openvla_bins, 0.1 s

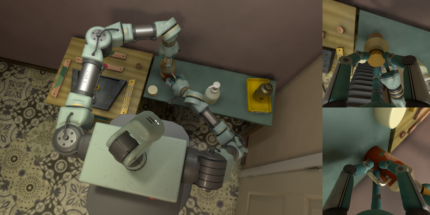R 59 -146 1287, -38 -47 80, -24 -78 -58, 16, tips 0 -16 147, 13 8 147, -14 8 147. L 34 -238 1185, 1 31 95, 86 -49 15, 35, tips 0 25 145, 22 -13 146, -22 -13 146. Base. Camera 1238, -1 -31 -95

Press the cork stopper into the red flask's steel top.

128 128 128 128 128 128 28 128 128 128 128 128 128 128 128 128 128 129 130 128 128 128 36 128 128 128 128 128 128 128 128 128 128 128 128
